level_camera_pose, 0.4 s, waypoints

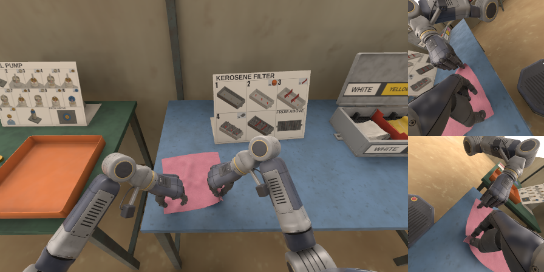R 51 573 294, 0 100 0, -100 0 -8, 0, tips 14 38 125, 17 52 126, 7 45 63, -10 43 56, -22 42 51. L -100 588 266, 0 100 0, -99 0 -12, 26, tips 15 -18 124, 15 -75 125, 6 -43 74, -10 -40 66, -22 -39 59. Base. Head 0 45. Camera 616, 0 71 70, 100 0 0
R513643324500600500400500492000t500500500i500500500m500500500r500500500l500500500 L475647317500600500401500488026t500500500i500500500m500500500r500500500l500500500 B500500500 E500500

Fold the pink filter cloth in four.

Rt503526489i504475488 L475649317500600500401500488026m500500499l500501500
